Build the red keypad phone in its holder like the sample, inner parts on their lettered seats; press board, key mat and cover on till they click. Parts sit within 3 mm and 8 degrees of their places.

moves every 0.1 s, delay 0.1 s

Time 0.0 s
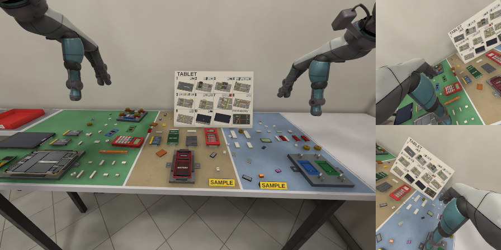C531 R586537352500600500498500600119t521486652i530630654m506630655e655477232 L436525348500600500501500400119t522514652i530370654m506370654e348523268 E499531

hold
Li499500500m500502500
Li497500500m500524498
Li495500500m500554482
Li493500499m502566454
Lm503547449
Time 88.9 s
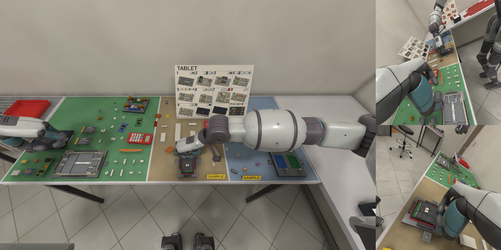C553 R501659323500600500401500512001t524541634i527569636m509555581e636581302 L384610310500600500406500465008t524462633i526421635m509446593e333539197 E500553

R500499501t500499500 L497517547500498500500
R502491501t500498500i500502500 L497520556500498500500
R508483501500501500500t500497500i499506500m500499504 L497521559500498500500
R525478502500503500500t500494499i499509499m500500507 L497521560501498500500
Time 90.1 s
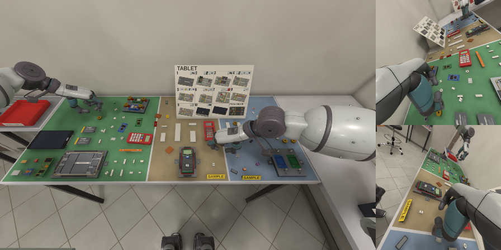C553 R544644325500600500404499528011t524535633i526581635m509554593e665558268 L380634377501600499409500458008t524462633i526421635m509446593e337545266 E500553

R564488504500507499500 L496520561501498501500
R561491503499507499500 L497524559501497501500
R555491503499506500500 L497523559e540520555
R543492503500505500500 L496520555501498501500e544519553
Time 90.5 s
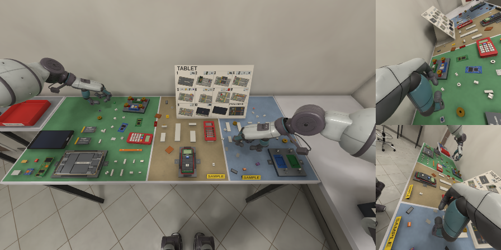C553 R574639327500600500408500538011t524535633i526581635m509554593e674546242 L378644406501600499411501455008t524462633i526421635m509446593e355556295 E500553

R530495502500503499500 L497518549501498501500e547520549
R518497502500502499500 L497514536e541517537
R511498501 L498510524
R506499500500501500500 L498508514501499502500
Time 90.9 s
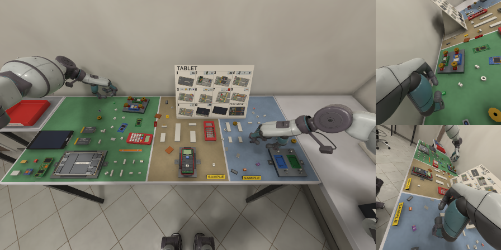C553 R585637327500600500409500542011t524535633i526581635m509554593e675543235 L377651423501600500412501453008t524462633i526421635m509446593e372563312 E500553

R504499499 L499506508
L499504503
L499504501
hold
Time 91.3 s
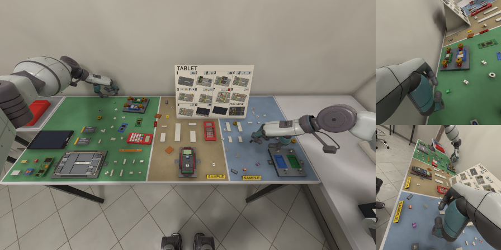C553 R587637328500600500410500543011t524535633i526581635m509554593e675543234 L377653426500600500412500452008t524462633i526421635m509446593e376565315 E500553

hold
hold
hold
hold
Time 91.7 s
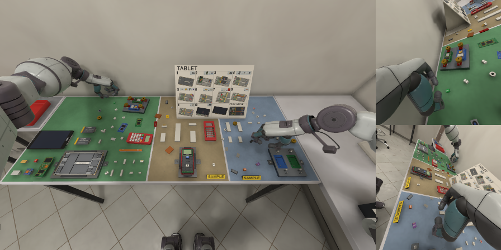C553 R587637327500600500410500543011t524535633i526581635m509554593e675543234 L377654426500600500412500452008t524462633i526421635m509446593e377565315 E500553

L505506495500501500500
L508514492
R500500500 L508521491500502499500
L505521494
L503516497
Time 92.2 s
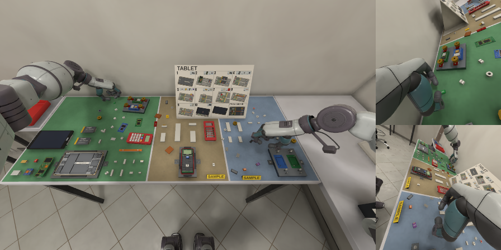C553 R587637328500600500410500543011t524535633i526581635m509554593e675543235 L380660424500600500411500454008t524462633i526421635m509446593e375568313 E500553

L501509500
L500503500
hold
hold
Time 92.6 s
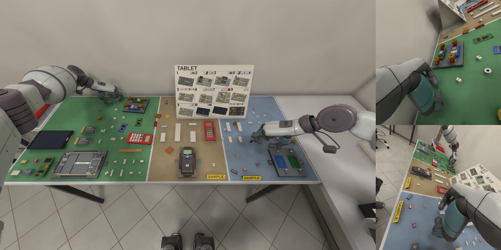C553 R587637327500600500410500543011t524535633i526581635m509554593e675543234 L380664423501600500411501454008t524462633i526421635m509446593e376570313 E500553

hold
hold
L500501500
hold
L500502500
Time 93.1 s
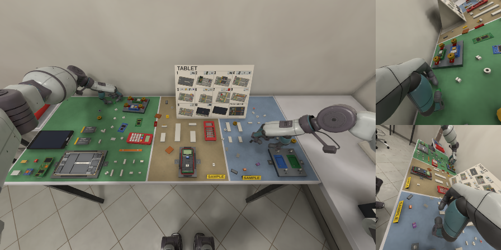C553 R587637327500600500410500543011t524535633i526581635m509554593e675543234 L380664423501600500411501454008t524462633i526421635m509446593e376570313 E500553

hold
L500502500
hold
L501502500
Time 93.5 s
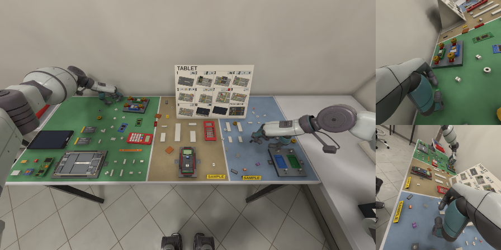C553 R587637327500600500410500543011t524535633i526581635m509554593e675543234 L380664423501600500411501454008t524462633i526421635m509446593e377571313 E500553

hold
L500502500
hold
L500501500
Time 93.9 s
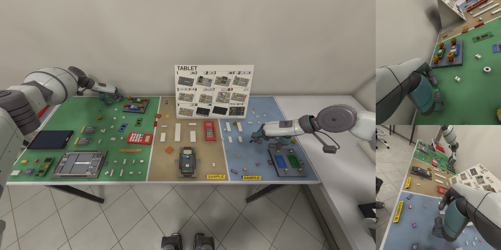C553 R587637327500600500410500543011t524535633i526581635m509554593e675543234 L380665423501600500411501454008t524462633i526421635m509446593e377571314 E500553

L500501501
L500502500
L500502500
Li500500501
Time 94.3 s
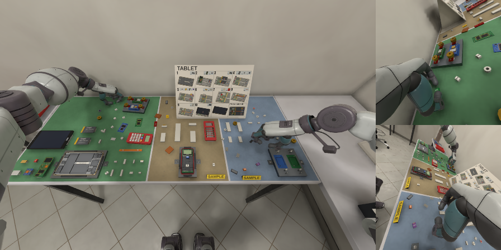C553 R587637328500600500410500543011t524535633i526581635m509554593e675543234 L380666423501600500411501454008t524462633i526421635m509446593e378572314 E500553

L500500500
hold
hold
hold
hold
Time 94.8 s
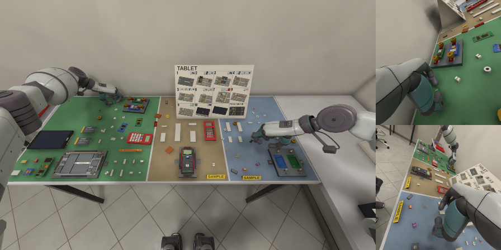C553 R587637327500600500410500543011t524535633i526581635m509554593e675543234 L380666423501600500411501454008t524462633i526421635m509446593e378571314 E500553

hold
L499499500t500497500i500503500
L498498500499500501500t500496500i500505500
Lt500496500
Lt500497500i501505500
L500500500t500497500i501505500
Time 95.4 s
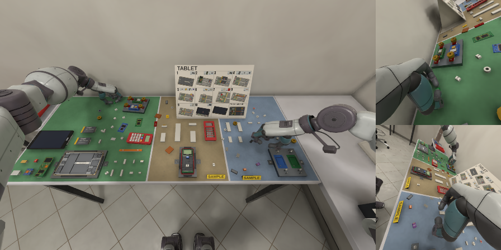C553 R587637327500600500410500543011t524535633i526581635m509554593e675543234 L380665423500600500411500454002t524458633i527426635m509446593e378571314 E500553

Lt500497500i501505500
Lt500496500i500505500
Lt500496500i500505500
Lt500499499i500502499m500500499
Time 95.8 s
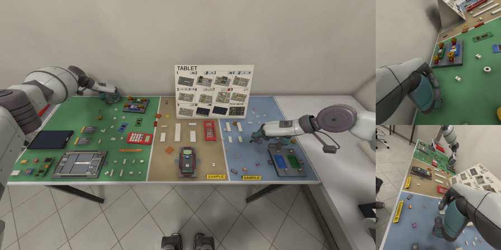C553 R587637328500600500410500543011t524535633i526581635m509554593e675543235 L380665423500600500411500454000t524456635i527431637m509446593e378571314 E500553

Lt501497497i501503497m500500496
hold
Lt501495498i501505498m500500496
L500495500m500500496
L500486500
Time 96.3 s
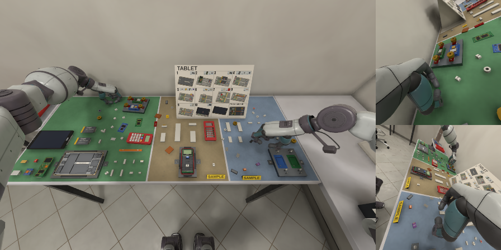C553 R587637327500600500410500543011t524535633i526581635m509554593e675543234 L380665423500600499411500454000t524456633i527431636m509446588e377571314 E500553

L503475497501499500500m500500496
L511466491500497500500
L521468481500494500500i501505497m500500496e457470467
L532481472500490499500e458473463
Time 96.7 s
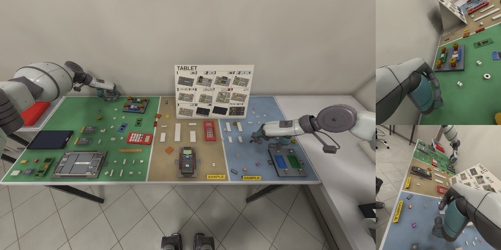C553 R587637327500600500410500543011t524535633i526581635m509554593e675543234 L383654421499600500413499452000t524456634i527431636m509445584e365561305 E500553

L539494465500488499500e463478463
L545499462500487499500e469480466
L548499461500486499500e475478471
L547500461500486499500e482478477
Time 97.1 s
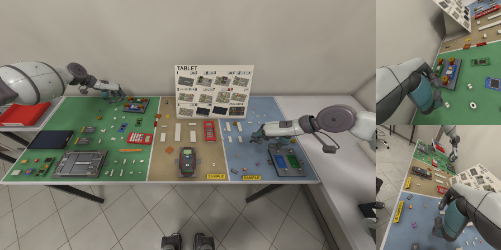C553 R587637328500600500410500543011t524535633i526581635m509554593e675543235 L399651406499600500422499437000t524456634i528431636m509445581e351551291 E500553

L544500462501487499500e488477485
L541500466500489498500e493478491
L537502469499490498500e496483496
L534500473499490499500e497488497
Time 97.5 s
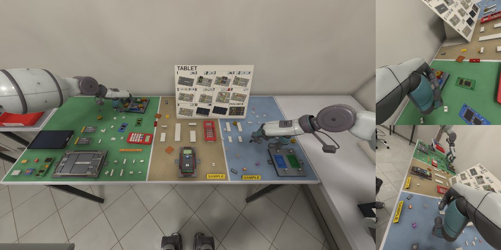C553 R587637328500600500410500543011t524535633i526581635m509554593e675543235 L415651393499600500434500425000t524456634i528431636m509445581e348544287 E500553

L534501471499490500500e495504492
L535500470500489500500e494515489
L536500468500488500500
L541500465500488500500
